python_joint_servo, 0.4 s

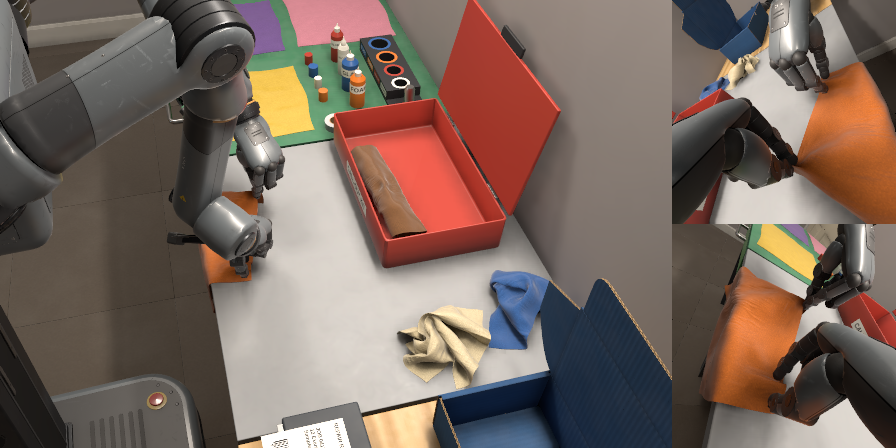R joints 117 15 -142 122 162 33 -30, 386 -8 17, 0 0 -100, 46 89 -1, 7, tips 17 29 123, 25 61 125, 6 44 75, -13 40 67. L joints 84 74 -126 124 41 -6 30, 441 136 48, 0 0 -100, -37 93 0, 0, tips 13 -40 124, 24 -48 124, 6 -45 63, -14 -43 56. Torso joints 690. Base. Camera 300 -844 971, 20 67 -72, 96 -28 1
right.servo_j([2.045, 0.253, -2.472, 2.131, 2.823, 0.582, -0.518])
right.gripper.move(0.007)
right.move_thumb(0.017, 0.029, 0.123)
right.move_index(0.025, 0.061, 0.125)
right.move_middle(0.006, 0.044, 0.075)
right.move_ring(-0.013, 0.040, 0.067)
left.servo_j([1.460, 1.283, -2.198, 2.156, 0.711, -0.103, 0.519])
left.gripper.move(0.000)
left.move_thumb(0.013, -0.040, 0.124)
left.move_index(0.024, -0.048, 0.124)
left.move_middle(0.006, -0.045, 0.063)
left.move_ring(-0.014, -0.043, 0.056)
torso.move(0.690)
base.move(0.000, 0.000, 0.000)

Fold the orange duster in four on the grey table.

right.servo_j([2.045, 0.238, -2.467, 2.116, 2.836, 0.572, -0.515])
right.gripper.move(0.000)
right.move_thumb(0.017, 0.034, 0.123)
right.move_index(0.024, 0.052, 0.125)
left.servo_j([1.462, 1.282, -2.199, 2.156, 0.713, -0.103, 0.519])
left.move_thumb(0.018, -0.053, 0.120)
left.move_index(0.023, -0.038, 0.120)
left.move_ring(-0.013, -0.042, 0.057)
